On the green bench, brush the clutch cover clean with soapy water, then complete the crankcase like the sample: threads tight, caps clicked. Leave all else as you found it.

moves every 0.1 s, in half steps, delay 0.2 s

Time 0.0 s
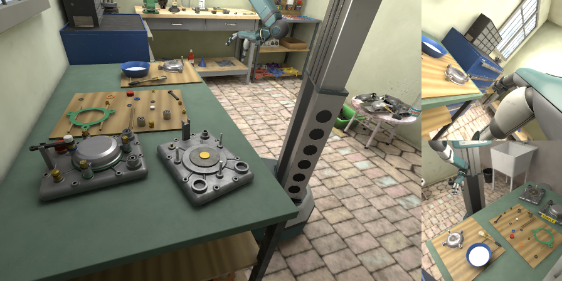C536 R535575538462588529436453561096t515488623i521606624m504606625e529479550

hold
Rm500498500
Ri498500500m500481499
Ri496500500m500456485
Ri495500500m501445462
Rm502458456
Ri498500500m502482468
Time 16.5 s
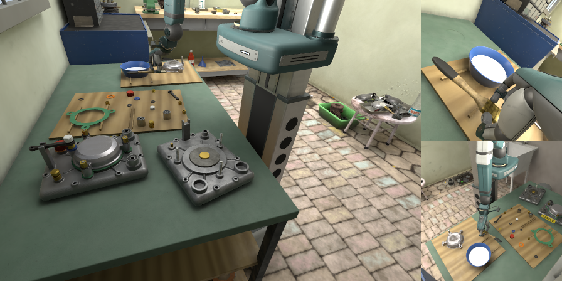C536 R437600521484598489441500580012t518526608i518563608m506545562e479464495

hold
hold
R495486502499502502500
R487472508498506506500
R463468525496516518500
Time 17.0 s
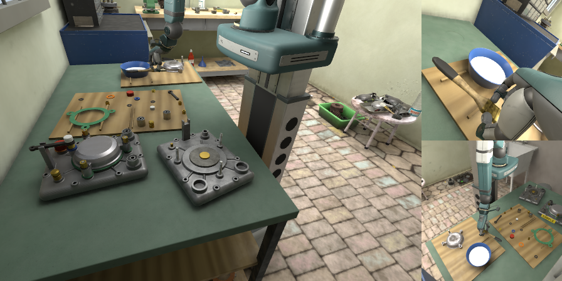C536 R437599521484598489441500581012t518526608i518563608m506545562e480462494

R438474542492528529500
R421480554489534536500
R417480559485536541500
R421478561484538545500
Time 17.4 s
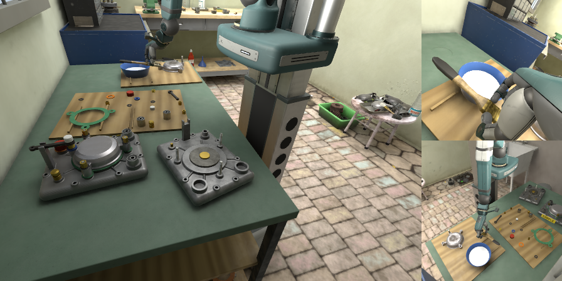C536 R427593527469594488453496588012t518526608i518563608m506545562e480461493

R423480561483536547500
R432496558484532543500
R446516551486526538500t499512493i503486493
R469538533492516523500
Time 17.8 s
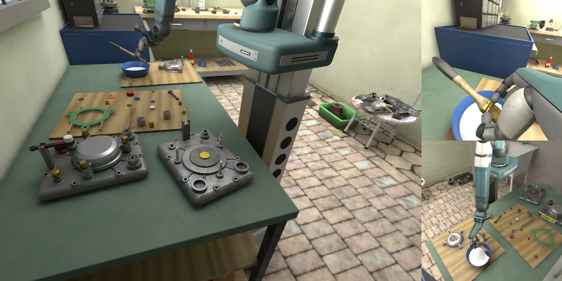C536 R409588540439578490479496598012t518526608i518563608m506545562e477468496

R489552517
R502554507
R504546501
R503528497
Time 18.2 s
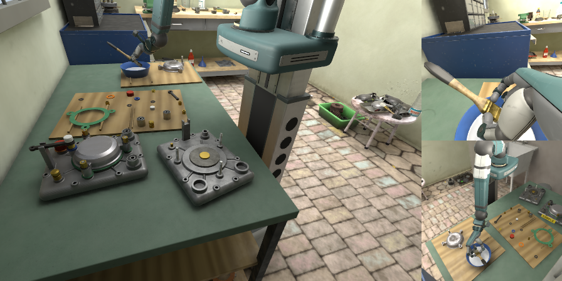C536 R403596546428569492488499599012t516527608i519563609m506545562e473480500

R502510494
R501500492
R501500492500500500500
R501500498
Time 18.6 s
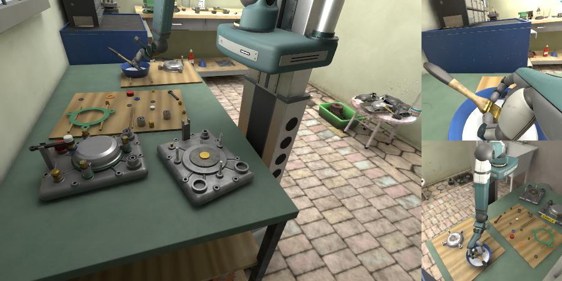C536 R403601545428569492488499599012t516527608i519563609m506545562e472486501

R499500504
R500500506
R500496506
R500480506
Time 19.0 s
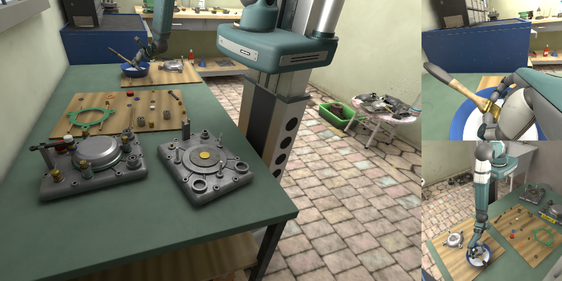C536 R403601545428569492488499599012t516527608i519563609m506545562e472485501

R501462503
R501448498
R499444496
R499450496
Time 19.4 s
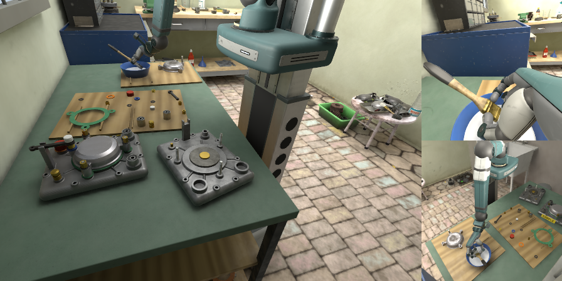C536 R403596546428569492488499599012t516527608i519563609m506545562e473482500

R499462496
R499478497
hold
hold
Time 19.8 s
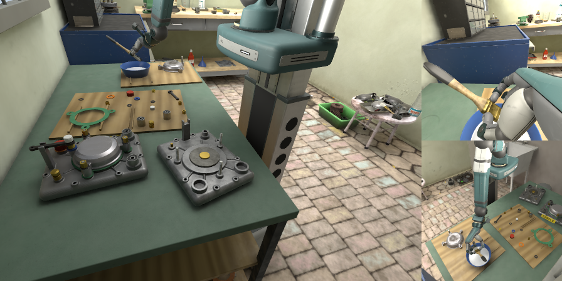C536 R403586545428569492488499599012t516527608i519563609m506545562e475474498

hold
R507488505499502502500
R518478515499506502500t502511493
R544480537496514505500
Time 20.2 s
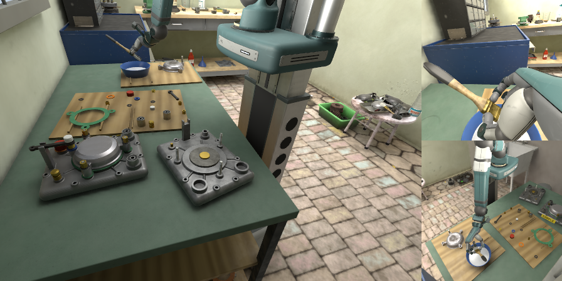C536 R403586545428569492488499599012t516527608i519563609m506545562e475473498

R568492559494522506500
R581496570493526508500
R586498574495526509500
R588498574494528511500
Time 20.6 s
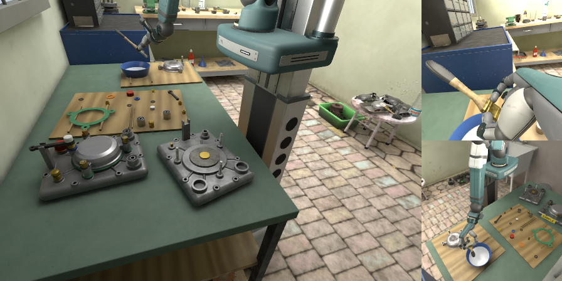C536 R413583554425566498499502600012t517527608i519563609m506545562e480470501

R588498574494528511500
R587498572495526509500
R584498567495526509500
R566498552497520508500
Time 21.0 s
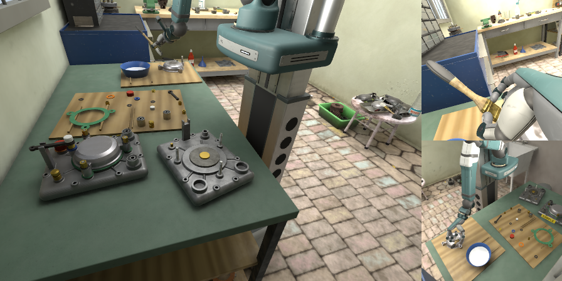C536 R431582569421560511518507598012t517527608i519563609m506545562e488469508

R545500535498514506500
R523500519
hold
hold
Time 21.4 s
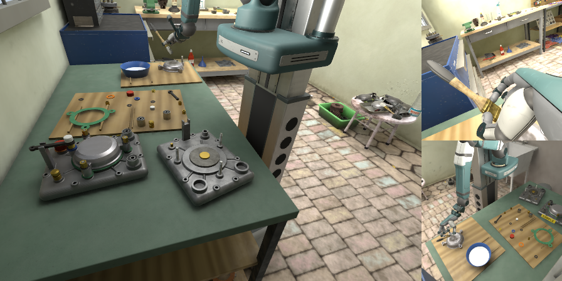C536 R442582579420557519530510595012t517527608i519563609m506545562e494470513

hold
R501512498
R499526497
R498542495
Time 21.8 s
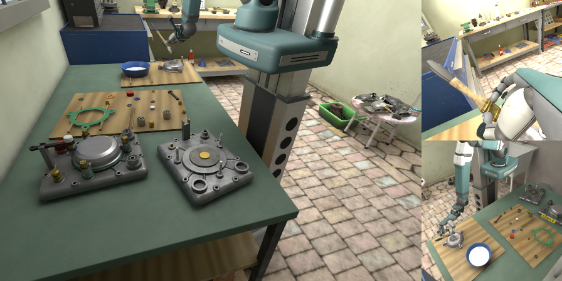C536 R443582579420557520531510595012t517527608i519563609m506545562e495470513

R496548494501498498500
R498544495
R499532497
R501522498
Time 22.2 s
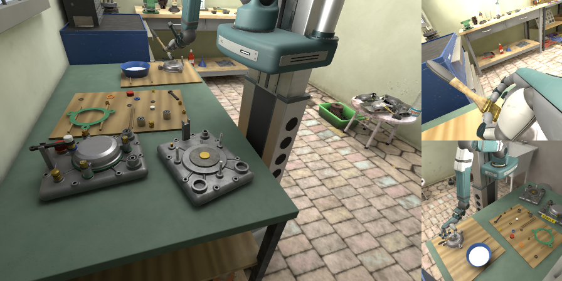C536 R442590578420557519530510595012t517527608i519563609m506545562e493476515

R501514498
R502508501
hold
R500500500
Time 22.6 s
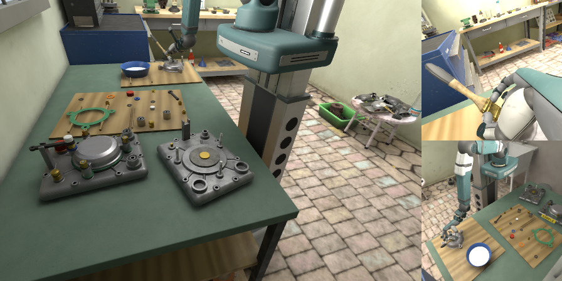C536 R442595578420557519529510595012t517527608i519563609m506545562e492481517

hold
hold
hold
R512504491
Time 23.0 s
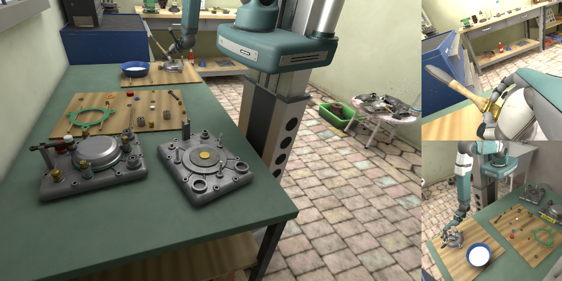C536 R442595578420558519529510595012t517527608i519563609m506545562e492481517

R522506487500502500500
R527504497500504500500
R523502513499506502500
R505502523
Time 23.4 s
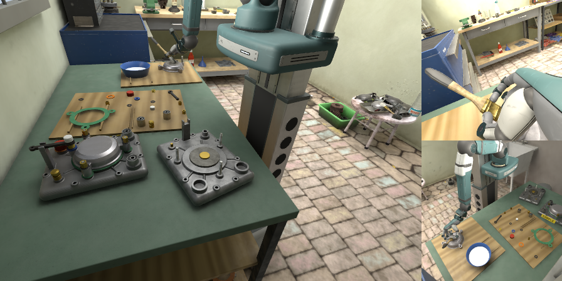C536 R445596576421558520530510595012t517527607i519563609m506545562e493481517

R484500528500500500500
R468498525503496499500
R460500516500496500500
R461500503500494500500
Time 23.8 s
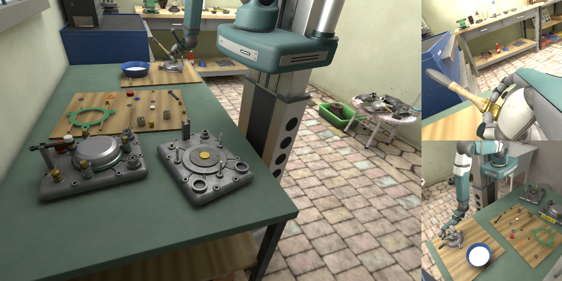C536 R445596581421557521532510594012t518528607i519563609m506545562e494482518

R463500491500494500500
R473500482500494500500
R482500472500496500500
R497500467500496500500
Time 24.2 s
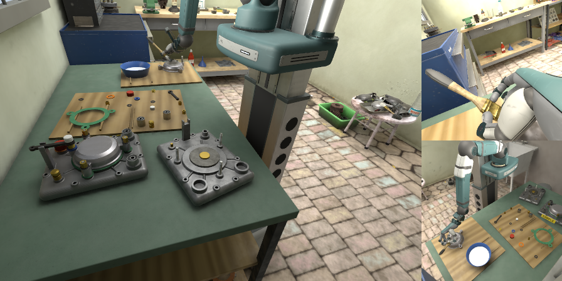C536 R437596581420557518528510596011t518528607i519563609m506545562e491484517

R510500465
R521500471
R532500477500502500500
R539500486500504500500
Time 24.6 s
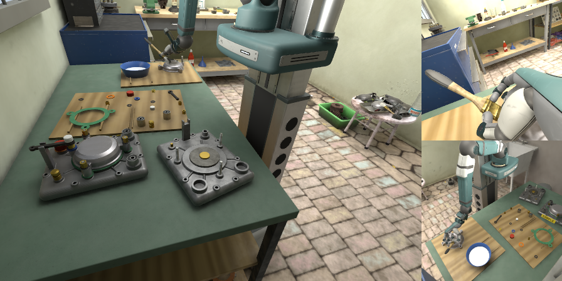C536 R437596575420558516526510596011t518528607i519563609m506545562e489482515

R540500495499506502500
R534500506499506502500
R528500516500506500500
R516500527500506500500
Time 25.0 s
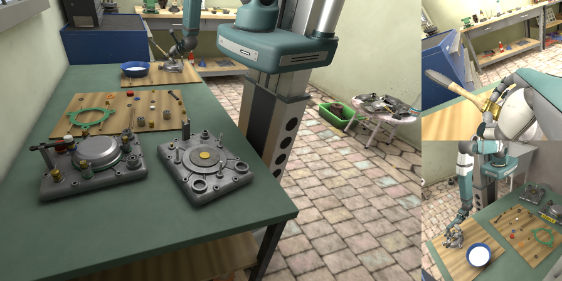C536 R445596573420557519529510595011t518528607i519563609m506545562e492480516

R504500531
R488500532
R478500530
R468500525500498500500
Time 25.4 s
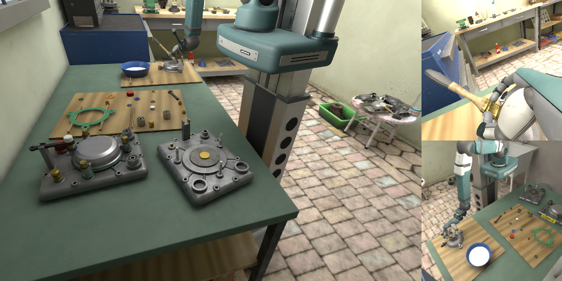C536 R447596578421557521532510594011t518528607i519563609m506545562e494481518

R460500516500496500500
R459500502500494500500
R462500493502494501500
R473500482502494501500t502510494
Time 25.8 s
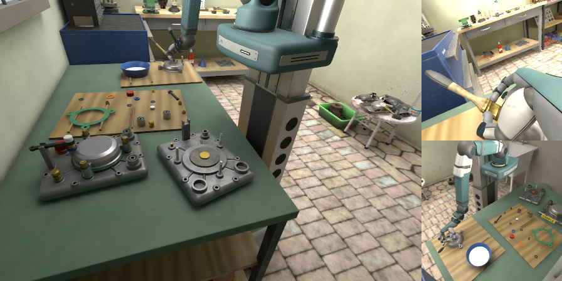C536 R440596582420557519530510595011t518528607i519563609m506545562e492483518

R485500476500496500500
R504500482
R522500493500502500500
R533500497500504500500
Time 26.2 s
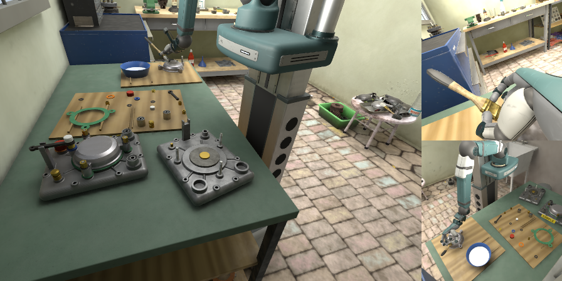C536 R436596579420557517527510596011t519528607i519563609m506545562e490484516

R537500492500504500500
R537500486500504500500
R535500485500504500500
R521500488
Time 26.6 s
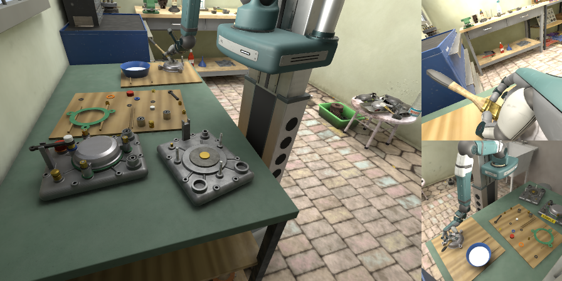C536 R442596577420557519529510595011t519528607i519563609m506545562e492482517

R503500492
R483500500500498500500
R469500510500496500500
R463500514500496500500
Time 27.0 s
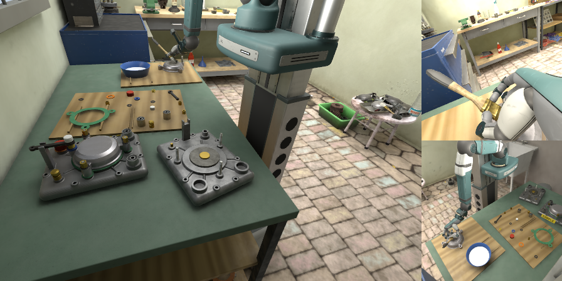C536 R446596575420557520530510595011t519528607i519563609m506545562e493481517

R462500516500496500500
R469500514
R477498515
R496500518
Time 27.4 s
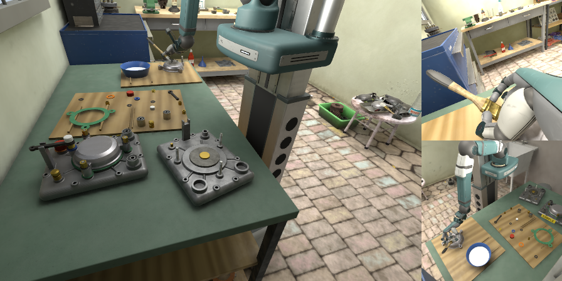C536 R438596578420557517528510596011t519528607i519563609m506545562e491483516

R512500521500504500500
R529500513500506500500
R539498503500506500500
R541500491500506500500
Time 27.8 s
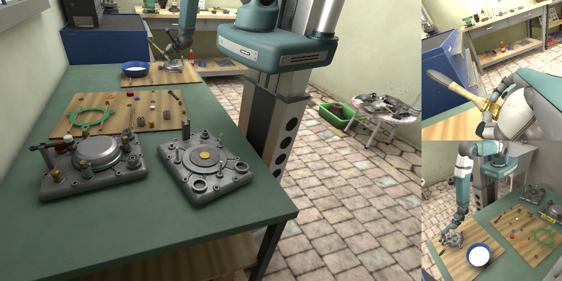C536 R438596582420557518529510595011t519528607i519563609m506545562e491484517

R538500482
R528500474
R520500469t500510494
R503500467500498500500
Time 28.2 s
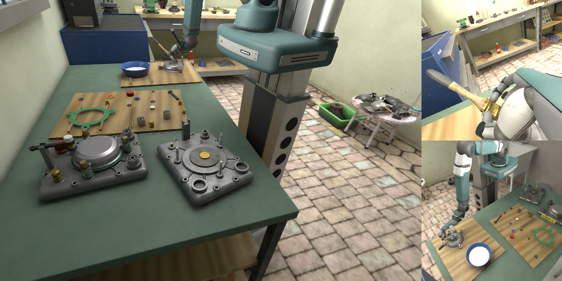C536 R446596580421558521532510594011t519528607i519563609m506545562e494482518

R490500469500496500500
R477500477500494500500
R465502485500494500500
R458500498500494500500
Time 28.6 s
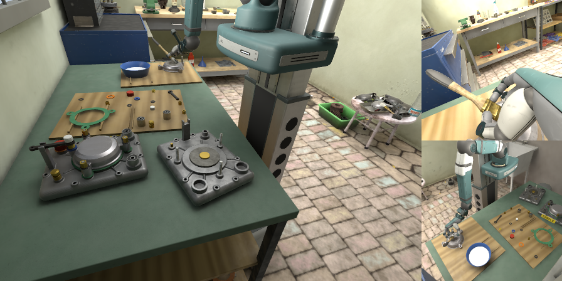C536 R447596574421558519530510595011t519528607i519563609m506545562e493480517

R457500508500494500500
R462500518
R470500525
R482500532
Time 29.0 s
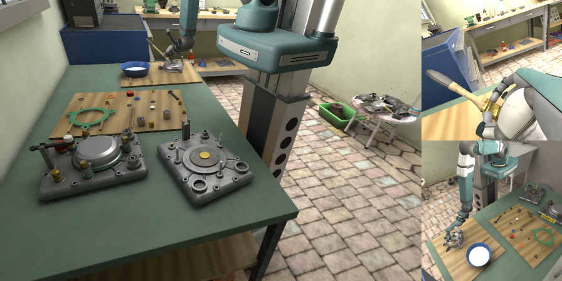C536 R438596574420558516526510596011t519528607i519563609m506545562e490481515

R495500532502502501500
R511500529502504501500
R523500523500506500500
R533498514499506502500
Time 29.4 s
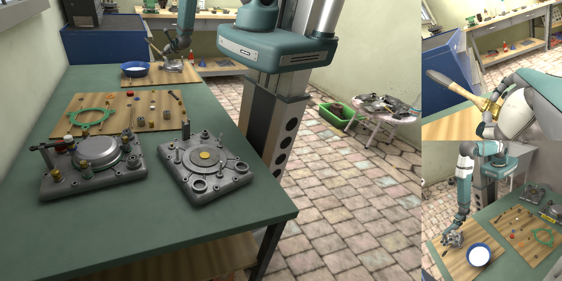C536 R435596580420557517527509596011t519528607i519563609m506545562e489484516

R539500503499506502500
R541500491500506500500
R538500482500504500500t499510495i501485491
R529500472
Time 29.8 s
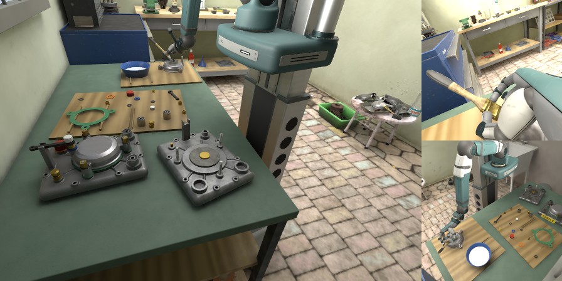C536 R442596582420557520531510595011t519528607i519563609m506545562e492483518

R518500468
R503500467500498500500
R491500471500496500500
R474500484500494500500
